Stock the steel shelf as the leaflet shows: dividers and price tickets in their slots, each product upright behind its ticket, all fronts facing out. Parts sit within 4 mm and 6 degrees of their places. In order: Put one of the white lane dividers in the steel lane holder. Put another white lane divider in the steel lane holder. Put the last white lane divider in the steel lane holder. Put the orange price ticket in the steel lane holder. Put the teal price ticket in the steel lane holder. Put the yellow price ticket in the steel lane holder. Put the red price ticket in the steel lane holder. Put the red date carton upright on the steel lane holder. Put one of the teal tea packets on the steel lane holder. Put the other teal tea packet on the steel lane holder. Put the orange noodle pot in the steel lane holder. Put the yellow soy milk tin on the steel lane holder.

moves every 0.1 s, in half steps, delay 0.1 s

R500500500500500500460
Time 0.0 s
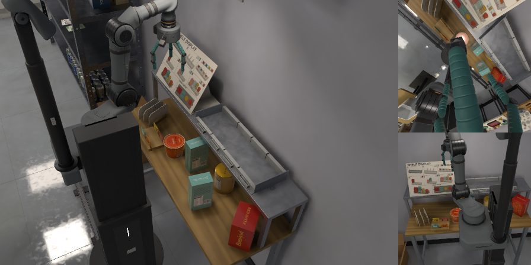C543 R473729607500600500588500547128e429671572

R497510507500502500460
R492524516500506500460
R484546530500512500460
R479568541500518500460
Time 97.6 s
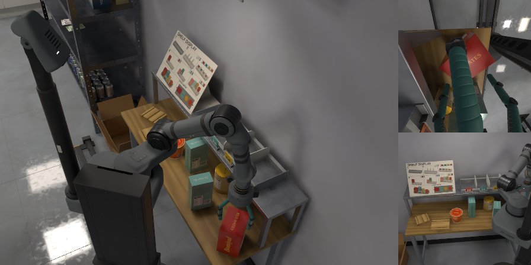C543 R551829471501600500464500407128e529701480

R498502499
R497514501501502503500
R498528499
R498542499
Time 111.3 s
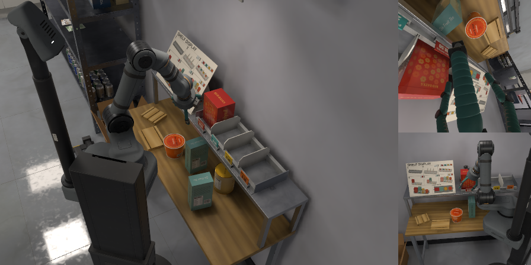C543 R495785591511586550413533464116e452677538

R490532489510536502500
R491530491512534503500
R491530491512534503500
R493530490513536501500
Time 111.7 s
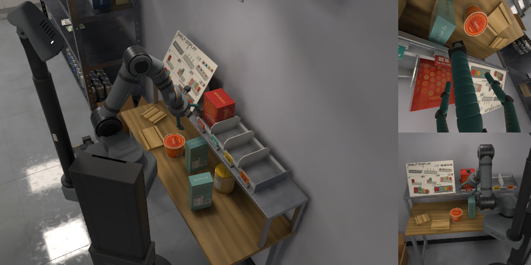C543 R493793589524581554405531495116e448682536

R493532490513536501500
R492530490515536500500
R493532490516534499500e491530500
R495532491516534499500e504528520
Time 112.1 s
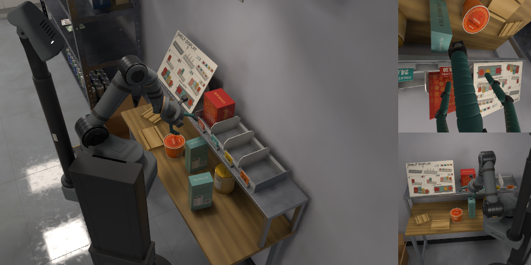C543 R491800586537575555407529523116e445690533

R499534493516534499500e512532532
R496536489517534497500e510540535
R495536487518534495500
R493536486520534496500
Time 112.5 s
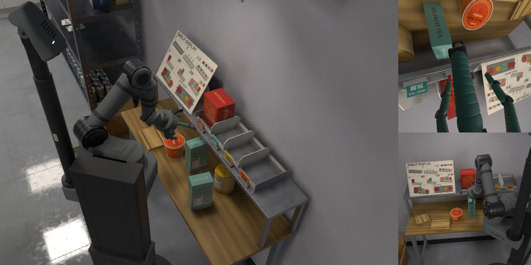C543 R490807584551568553415527546116e447699540

R493540486522532495500e502572549
R494540489522530495500e500582553
R496544489522530495500e496590557
R494544489525528494500
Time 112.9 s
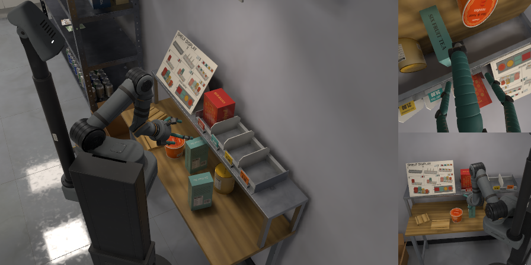C543 R489816581565557550430519568116e447716551

R494546484526528492500e490612564
R494546484527526490500e488620569
R500548487527524490500
R499548488527522490500
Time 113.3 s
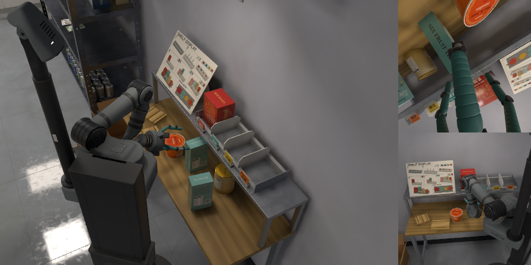C543 R488826578578543546446508584116e443741563

R499538488521516492500
R504526495514512493500
R504512500
hold
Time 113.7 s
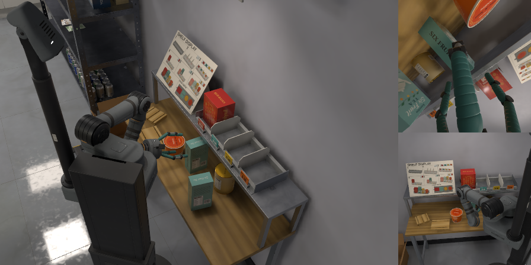C543 R488833577584534543454500589116e441757570

hold
R499498497
R502502501502500501500
R515506507
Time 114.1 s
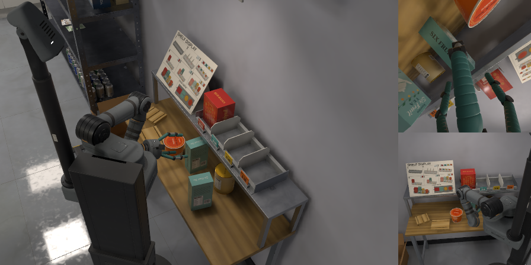C543 R488833577584534543454500589116e441757570

R526512510
R539516516
R545518523
R547520526
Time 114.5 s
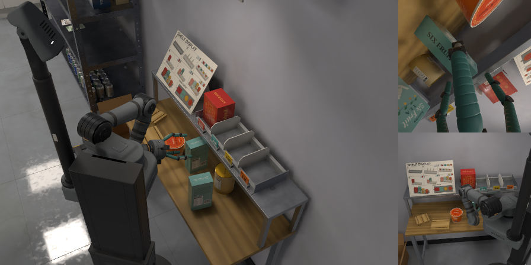C543 R496836580584533543455500589116e449758569

R547522526500498500500
R548520524
R548518524
R540516523
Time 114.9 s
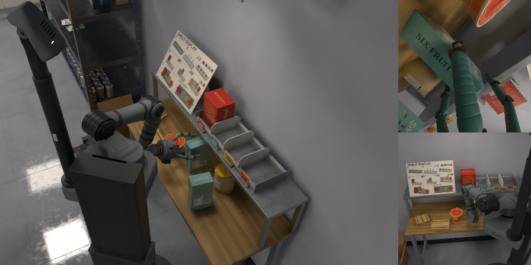C543 R507840586584533543454500589116e458761568

R532514517
R516508508
hold
hold
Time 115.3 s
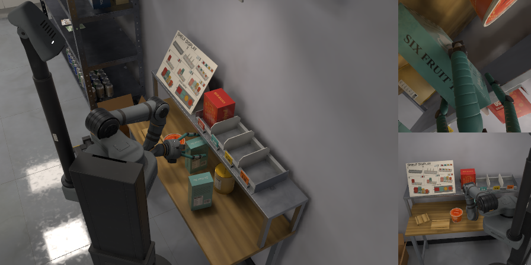C543 R512842588584533544454500589116e461762568

R500500500502500501467
hold
R500500500
hold
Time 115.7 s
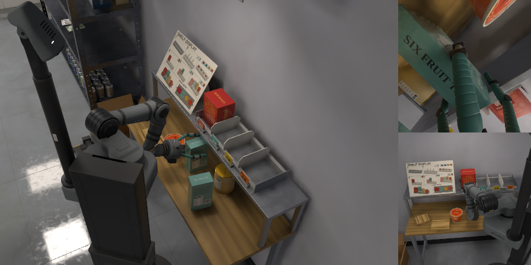C543 R512842588584533544454499589099e461762567

hold
hold
hold
hold
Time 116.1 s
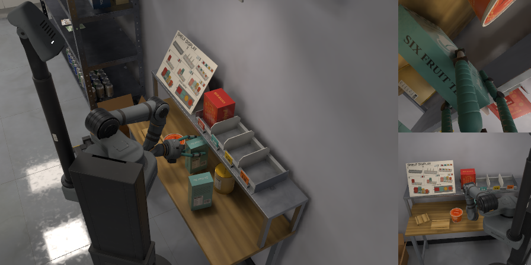C543 R511842588584533544454499589086e461762567

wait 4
R501502503
hold
hold
hold
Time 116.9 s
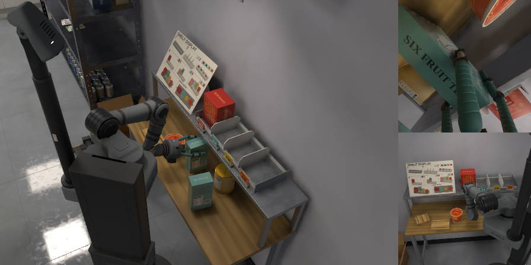C543 R511842588584533544454499589086e461762568

R493492497
R483482490
R464476477
R447474467
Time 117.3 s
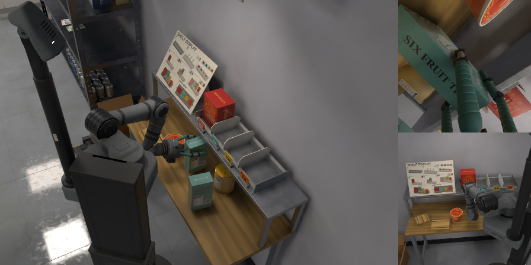C543 R509840586583533544454499589086e459759567

R444460468
R453444474
R466430482
R478426490
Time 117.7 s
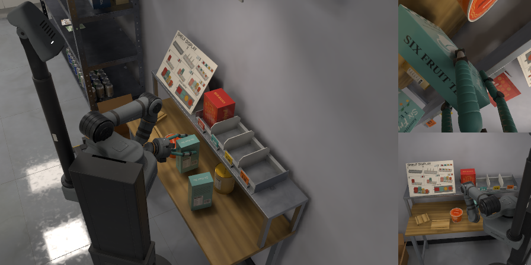C543 R496828580583534544454499589086e451751568

R485438493
R488456497
R495476497e486482498
Re492492494
